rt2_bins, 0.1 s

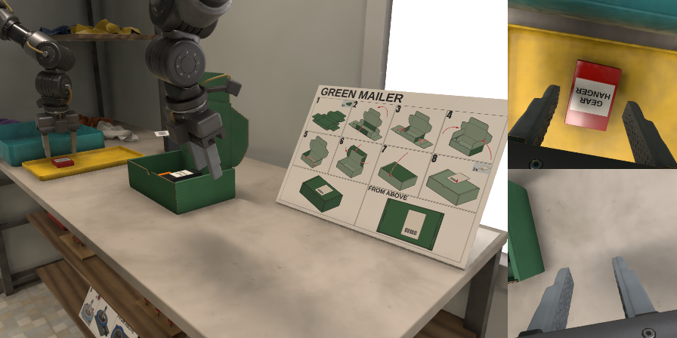R 446 -240 140, 35 12 -93, -5 -99 -14, 40. L 407 465 48, 2 18 -98, 100 -8 0, 63. Base. Camera 22 -817 354, 65 70 -29, 73 -69 0

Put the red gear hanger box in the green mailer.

0 128 128 128 128 128 128 162 128 128 123 128 129 128 108 128 128 128
